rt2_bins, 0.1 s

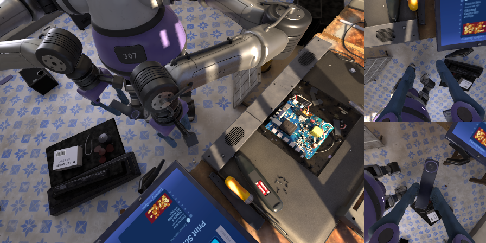R 414 12 197, 12 21 -97, 87 -50 0, 27. L 509 197 196, 7 9 -99, 79 -61 0, 48. Camera 667 251 663, -38 -9 -92, 0 100 -9

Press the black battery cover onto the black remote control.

0 128 128 128 128 128 128 191 137 146 123 142 116 120 128
